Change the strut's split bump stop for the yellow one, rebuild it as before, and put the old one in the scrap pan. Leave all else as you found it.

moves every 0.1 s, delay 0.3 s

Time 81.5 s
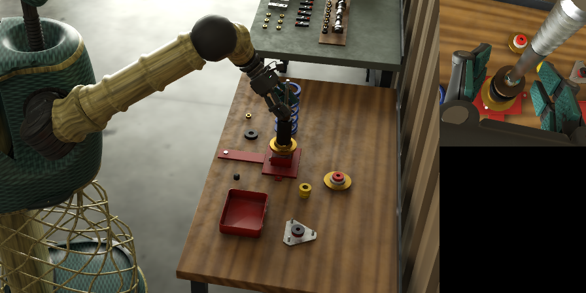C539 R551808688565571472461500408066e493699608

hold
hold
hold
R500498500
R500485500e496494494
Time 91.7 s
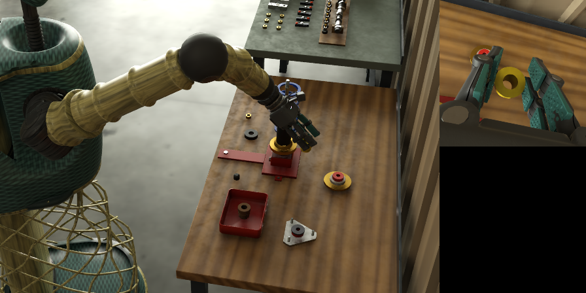C539 R564805653567571480471500404038e485691578

R490458527500503500500e487481517
R489459531500503499500e488482520
R488461534e489484523
R487464536500502500500e490485525
R487467536500503500500e491488527
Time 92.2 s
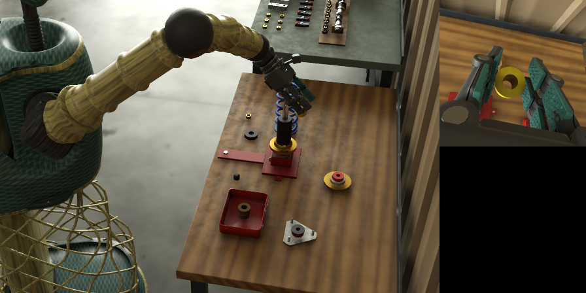C539 R559780667566571476466500406038e478680586

R488473535e492490527
R489482531500502500500e495494525
R493497521
R496511512
R499510504
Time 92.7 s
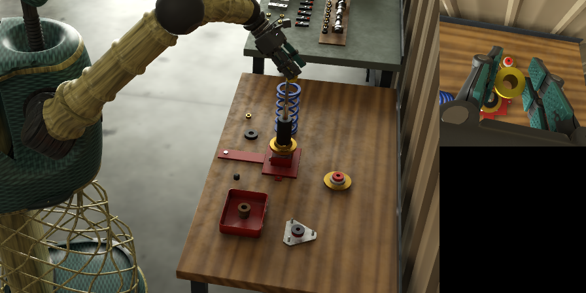C539 R552764685565571473462500408038e473673600

hold
R499499500
hold
R500501500
R500506500
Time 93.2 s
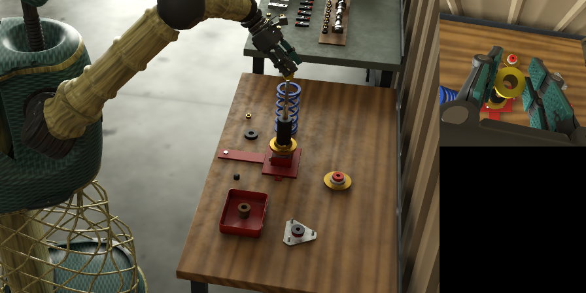C539 R551767688565571473462500408038e474674604

R499511500
R499518501e507507504
R500524501e510510505
R500530500e511512507
R500533500e511513509
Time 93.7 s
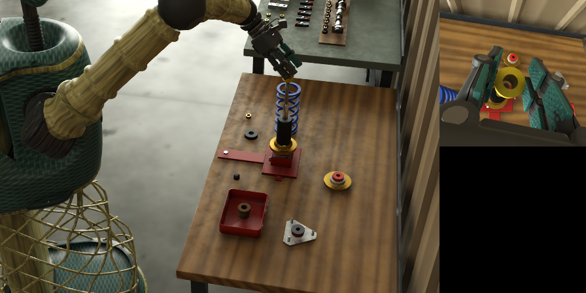C539 R551772689565571473462500408038e475676605

R500533500e511513509
R499530500e510512508
R499525500e508511507
R499520500e507509506
R499520500e507509506
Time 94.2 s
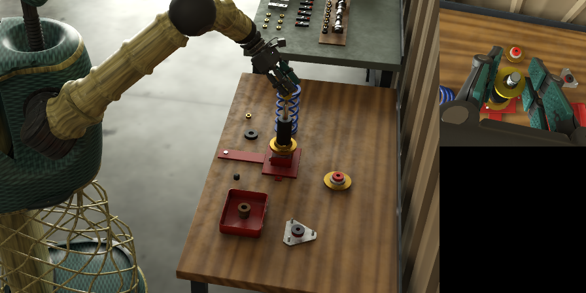C539 R551789689565571473462500408038e481683609

R499523500e508511507
R500526500e509513508
R500524500e508512507
R499518500e506510505
R499511500
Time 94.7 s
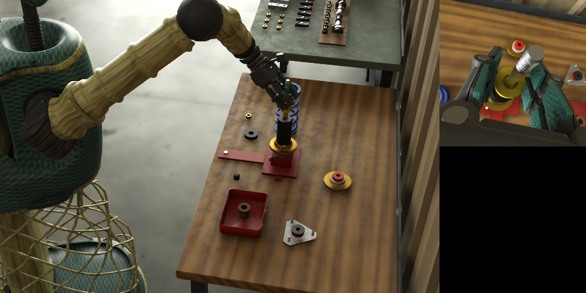C539 R551802689565571473461500408038e485688613

hold
R500502500
R500502500
hold
R500502500500500500528
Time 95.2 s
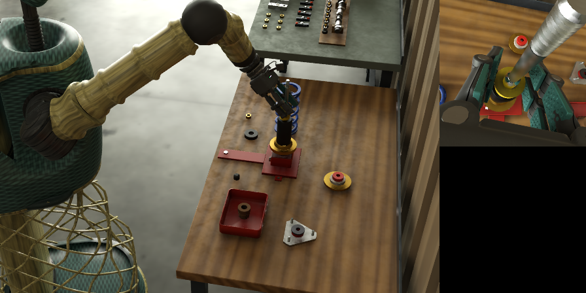C539 R551807689565571473462500408038e487691615

hold
hold
hold
R497499501
R487498506
R475498511
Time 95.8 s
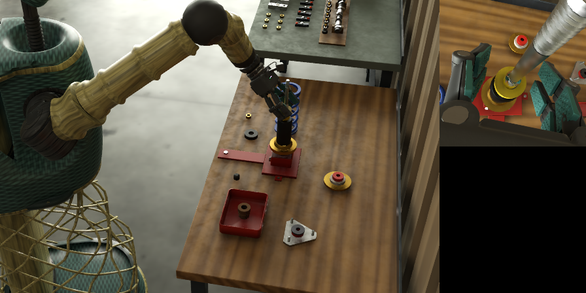C539 R551808689565571473462500408066e487691615

R466498516500502500500e494494516
R461500521500503500500e494497521
R460507526500504500500e494501532
R462513532500505500500e496507540
R468518538500506500500e498515545
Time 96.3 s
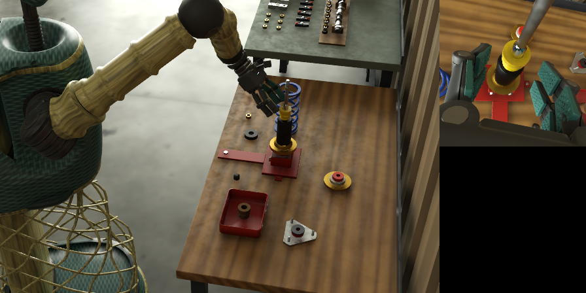C539 R536808695565571472460500409066e484689622

R474523540500506501509e499521548
R480527541500506501500e500527548
R484529541500506500500e500531547
R488535538500505500500e500535544
R492539533500505500500e500537540
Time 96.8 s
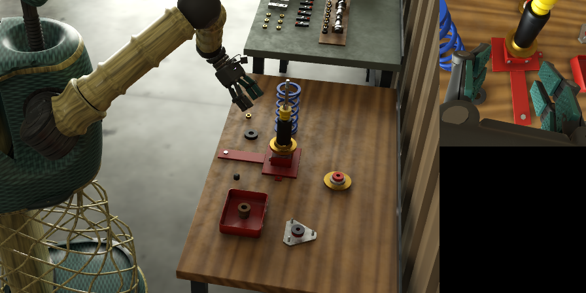C539 R520818715561571464450500414075e483698647

R496545524500505500500e502541535
R499547516501505500500e506542526
R503541506501503500500e516544507
R506530498500502499500e522542491
R504516496e516527489
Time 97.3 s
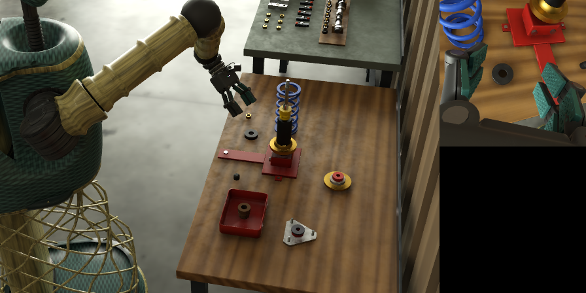C539 R516841732556571458440499420075e484719667

R502504498501500500500e506508495
hold
hold
hold
R500500500
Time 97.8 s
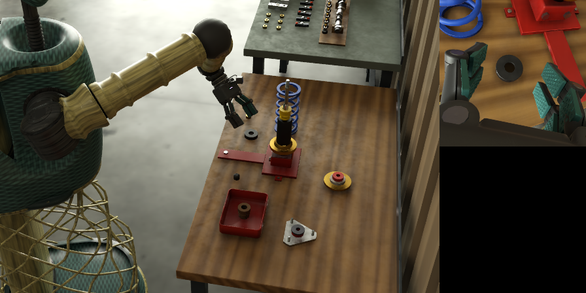C539 R518849731556571457439500421075e490731665

R502503498e505507495
R507510494e512518488
R513516490e514522486
R514518489e510517490
R512515490e506511494
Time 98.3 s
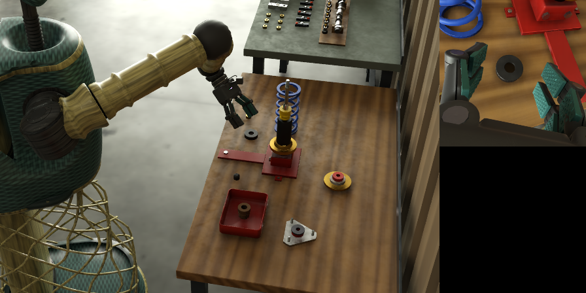C539 R519851730556571457439500421075e493734662

R509512492e504508496
R506507495
R502503498
hold
R500500500500500500463
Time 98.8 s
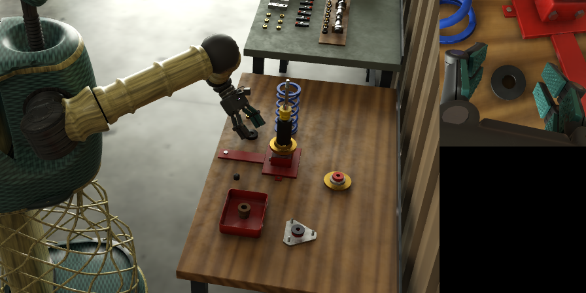C539 R525859725556571457439500421075e496741658

hold
hold
hold
hold
hold
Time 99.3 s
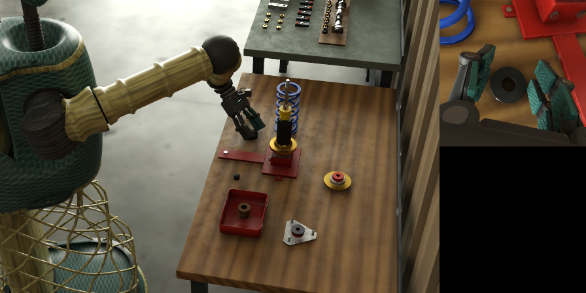C539 R525859725556571457439500421049e496741658

R499497500
R500486500
R500471500500499500500e498480494
R501457498500498500500e499472486
R503449496500497500500e497464482
R506446493500497500500e496461479
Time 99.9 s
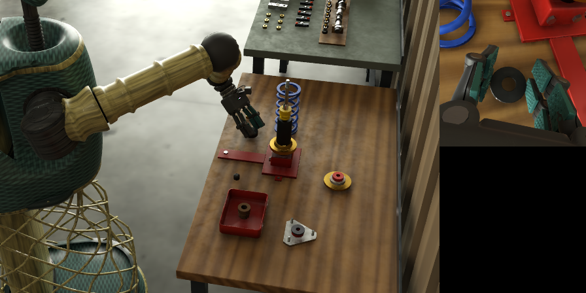C539 R525853725556571457440500420049e496736657

R506446491499497500500e495462477
R508447489499497500500e495464474
R510448487500497500500e495466472
R511449485500496500500e494466470
R512450482499496500500e493468468
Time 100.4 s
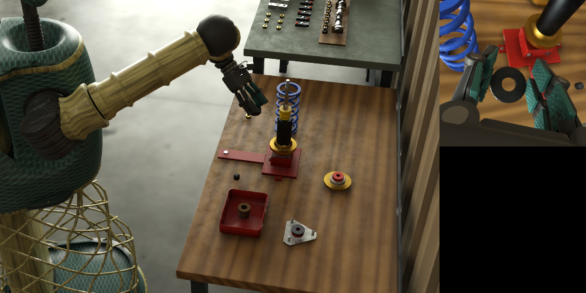C539 R528824721559571461445500417049e494715644

R513450481500497500500e492470467
R515451480500497500500e492472466
R516452478500497500500e492475465
R516454477500497500500e491477464
R517454476499496500500e490479464
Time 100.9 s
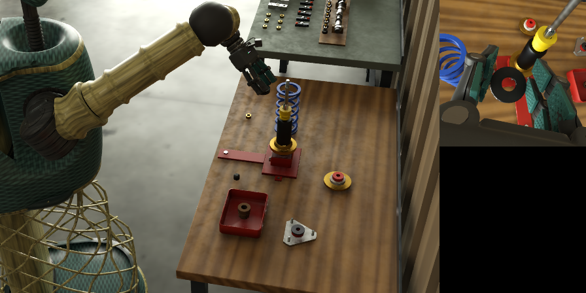C539 R535796711562571466451500413049e490698626

R517454475499496500500e490481464
R518457473500497500500e490483464
R519463472500497500500e491487465
R517478475500497500500e495494471
R514496480500498499500e500501479
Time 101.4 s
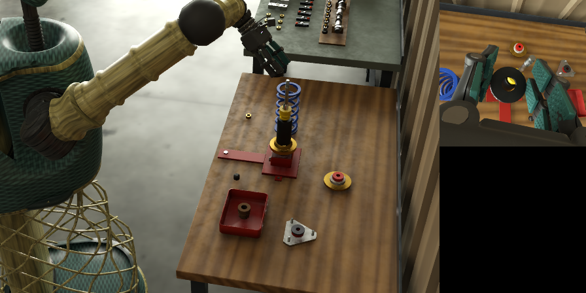C539 R544770698564571470457500410049e485687605

R509513488e504506490
R504523495500499500500e507509498
R501516500
R500505500500499500500
hold
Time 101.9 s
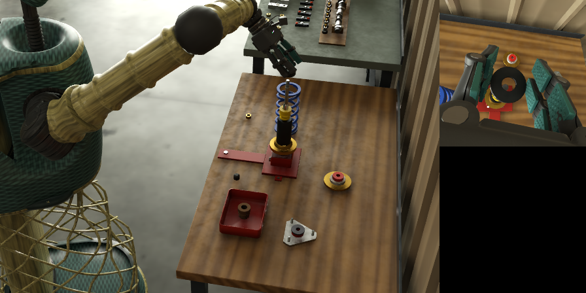C539 R551770688565571472461500408049e485687596

R499500500
hold
R500501501
R500503501
R500509500
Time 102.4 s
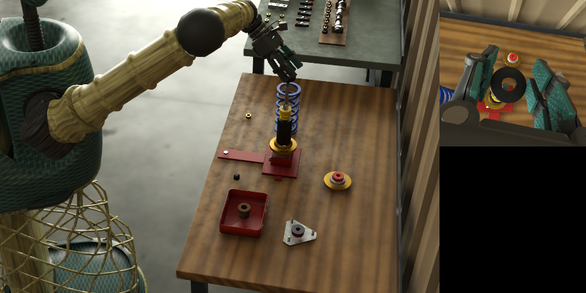C539 R551772688565571473462500408049e485688595

R500516500
R500524500e508511505
R500531500e511515506
R500536500e511516507
R500536500e511516508
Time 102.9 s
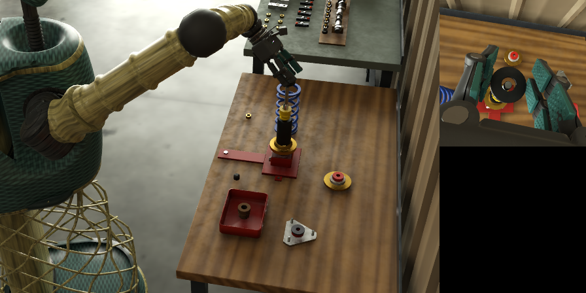C539 R551779688565571473461500408049e487690597

R499531500e509514507
R499525501e508512506
R499521500e507511505
R499521500e506511505
R500517500e505509504
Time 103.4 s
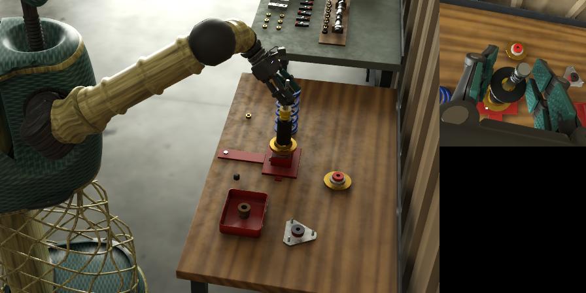C539 R551795688565571473461500408049e492697600

R500512500e504507503
hold
R499502500
hold
hold
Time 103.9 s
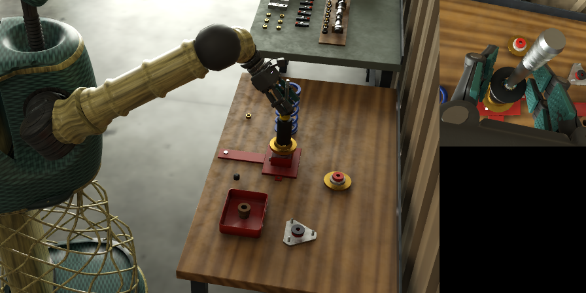C539 R551804688565571473461500408049e495702602

R500502500500500500526
hold
hold
hold
R492498503
R480498509
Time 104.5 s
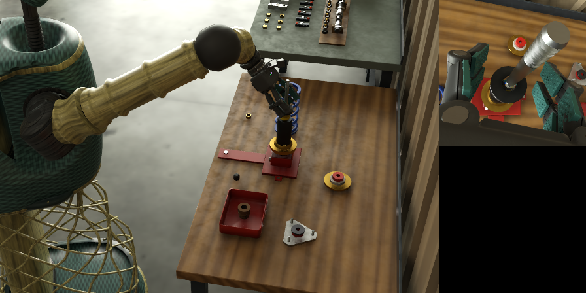C539 R551805688565571473461500408075e495702603

R470498515501499502500e497496508
R464499520502497506500e499499503
R469500524504495510500e502503502
R480501531505494513500e505508503
R494503538505493515500e509517506
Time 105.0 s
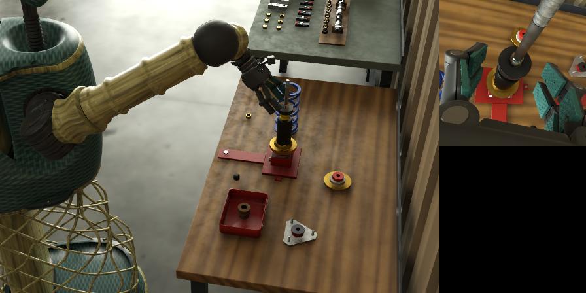C539 R539804694563574475464500407075e494701605

R508505542505492517500e513525509
R520505542505492518537e515530511
R527504539504492517500e515534513
R530505537504492517500e514538516
R530508536504492517500e513540522
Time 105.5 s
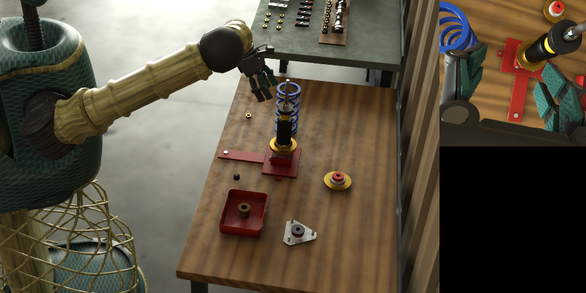C539 R538805714542590489476499403076e499710609

R529512534504492517500e511541526
R527518531503492516500e509544532
R521523524502493514500e506542529
R512526514502495511500e504534520
R505520505501497506500e503523510
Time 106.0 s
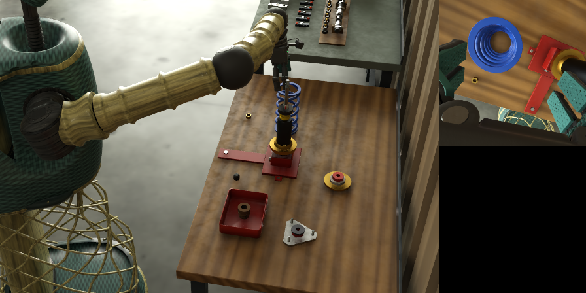C539 R552809732514599498490499401112e505728620

R502509501e501509503
hold
hold
hold
hold
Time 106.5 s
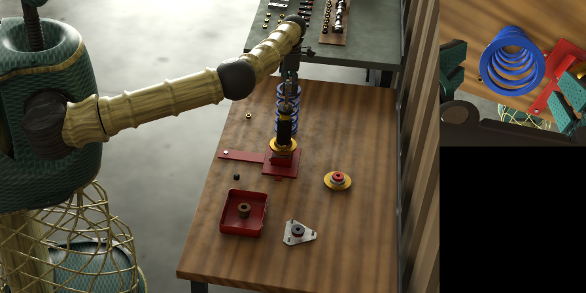C539 R557818737500600500496500400112e507743630

hold
hold
hold
R501506500
R501510500
R500508501
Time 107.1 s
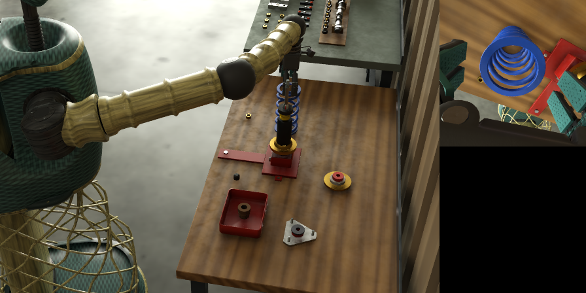C539 R557818737500600500496500400112e507743630

hold
hold
R500500500500499500460
R500500500500499500460
R500500500500500500460
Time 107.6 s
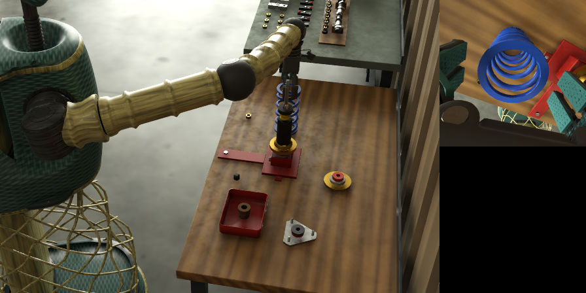C539 R557821738500600500496500400112e507744630

R500500500500500500473
R500500500
hold
R500498500
R500487500
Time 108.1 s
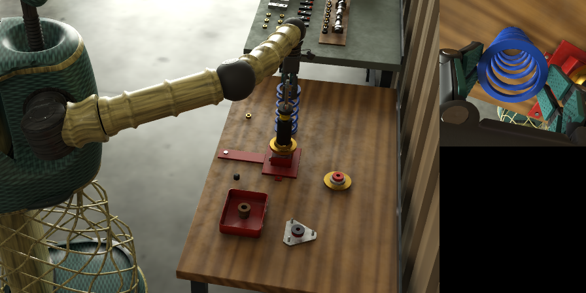C539 R557821738500600500497500400083e507744630

R500472499500499500500e498487497
R500454499501497500500e497480496
R499442498501496500500e496475497
R499440496500496500500e495475495
R499443494500496500500e494474494
R498445492500496500500e493473492
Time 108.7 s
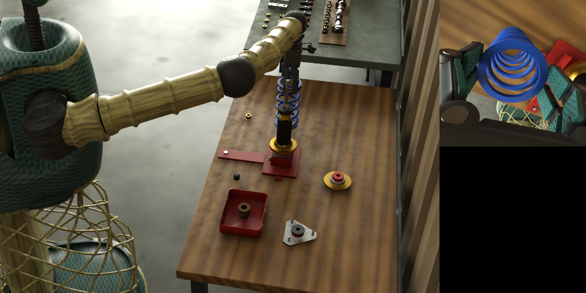C539 R557809737500600500500500400083e506737629

R498444490500495499500e494475492
R497445487501495499500e494474488
R497446485501496500500e493474487
R497447481500496500500e493476486
R496448480500495500500
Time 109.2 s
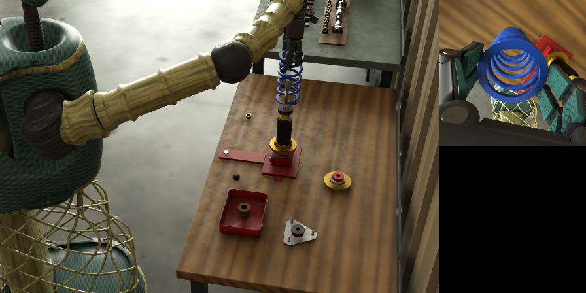C539 R556780733500600499509499400083e502723624

R496450477500495500500
R496452474500496500500e493480479
R496453470500496500500
R495455468500496500500
R494456466500496500500e492483472
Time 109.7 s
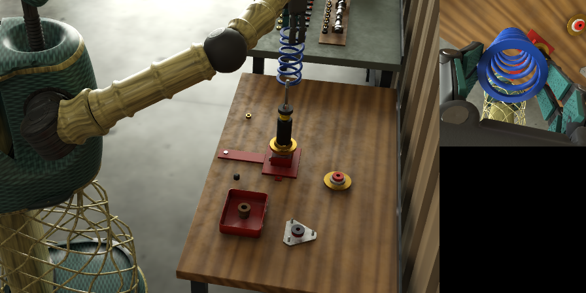C539 R555753722500600500518500402083e499711615

R493458465500495500500
R495463463501495500500e488479470
R495469462501496500500e485476468
R494484466500497500500e490486470
R495502475499497500500
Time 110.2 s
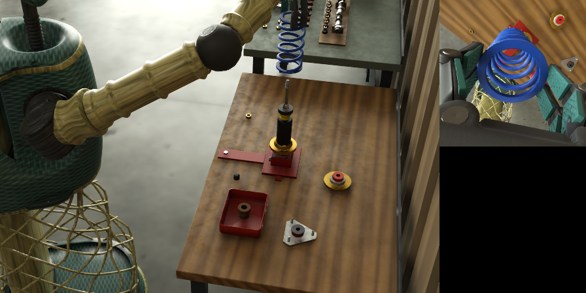C539 R552731703500600500526500404083e494700599

R498517487
R499521494500498500500
R498512498
hold
hold
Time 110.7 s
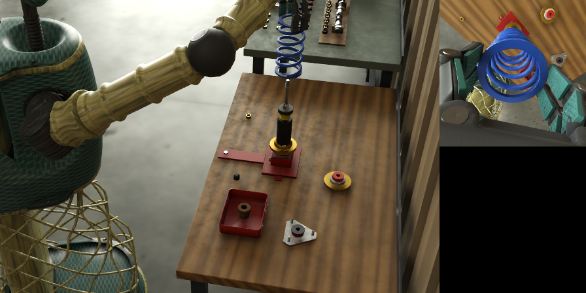C539 R550732690500600500532500405083e492699586

hold
hold
hold
hold
R498495501
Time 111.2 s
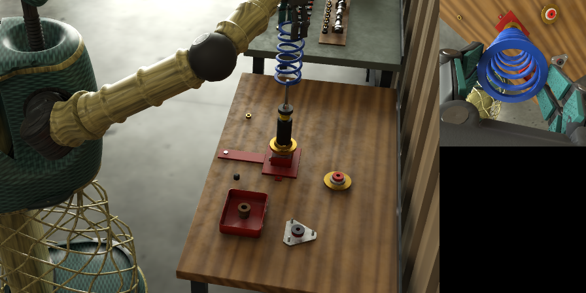C539 R550735689500600500532500405083e492699586

hold
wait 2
R498498499
R498501499
R498511500e504508497
R498521501
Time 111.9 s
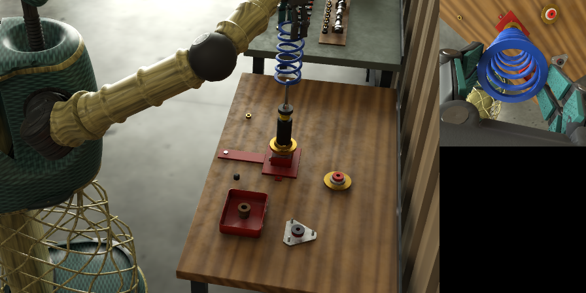C539 R550735689500600500532500405083e492699586

R499531500
R499535499e507515493
R499537499e508517494
R499538500e508516495
R499537500e507515496
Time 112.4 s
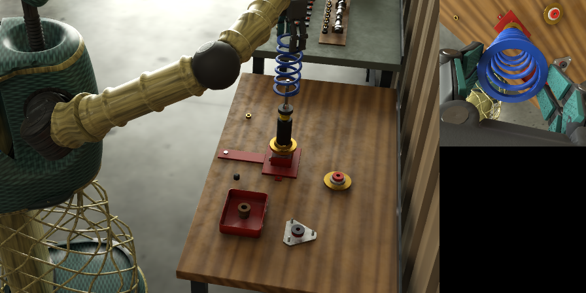C539 R549750689501600500532500405083e495705582

R498537500e507515497
R498537500e507516497
R499537500e507516498
R499537500e506516499
R498536500e506515500
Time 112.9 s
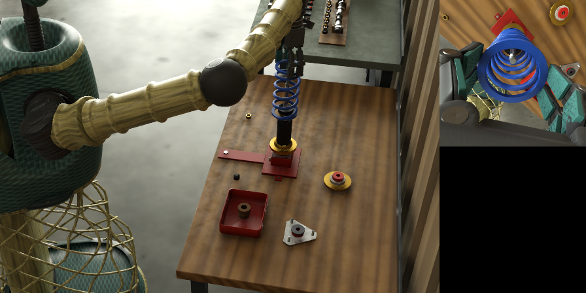C539 R550773689500600500532500405083e499715580

R498531500e505513500
R499526500e505512501
R499520500
R498516500
R499511500
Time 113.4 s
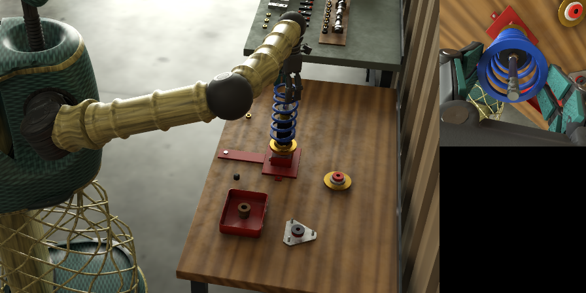C539 R550794689500600500532500405083e503724579

R499507500
R499502500
hold
hold
R500502500500500500529
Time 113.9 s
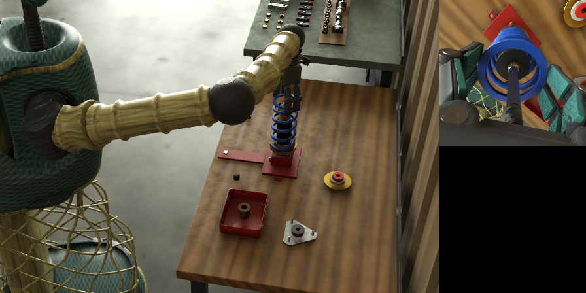C539 R549801689500600500532500405083e504726579

hold
hold
hold
hold
hold
R500497500
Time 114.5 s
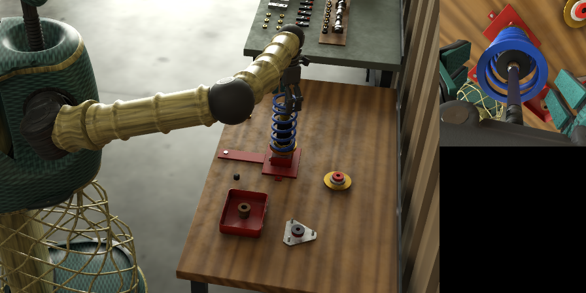C539 R550801689500600500532500405112e504726579

R500485500e499496500
R501469499e496489499
R505457497e494484499
R511453493e494483500
R522465487e496490499
R531481481e499498498
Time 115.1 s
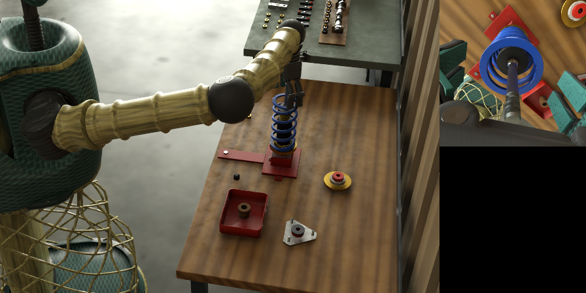C539 R550792689501600500532500405112e502722579

R537502476e503508497
R540517474e505515496
R539528475e507520498
R537533477e507521499
R533538479e508523500
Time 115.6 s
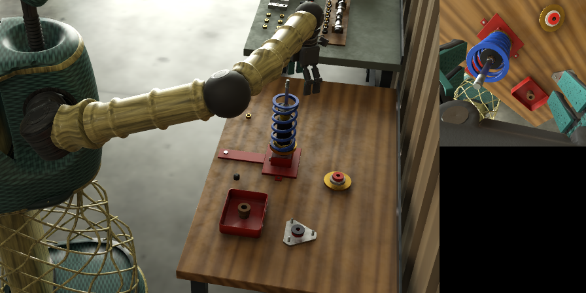C539 R565782679500600500532500405112e502723577

R529542481e508525500
R525546483e508526501
R521548486e507526502
R517550489e507527503
R514552491e507528504
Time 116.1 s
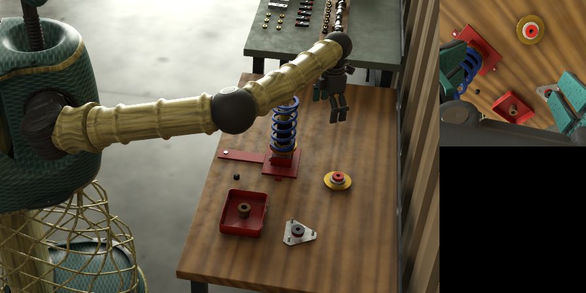C539 R584802667500600500532500405112e506736577

R511554493e506527504
R508554494e506528505
R505554496e505529505
R503553498e505528507
R501544500500500500500e503522507
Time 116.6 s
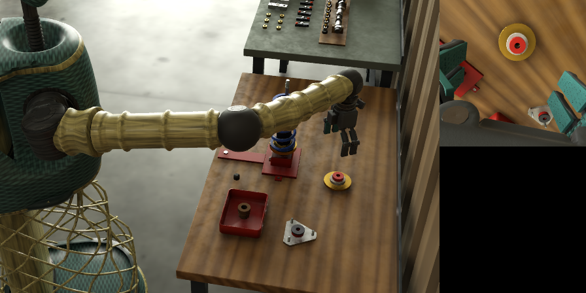C539 R593830662500600500532500405112e509751579

R500532500e502518505
R499516500e501511501
hold
R500499500500500499500
hold
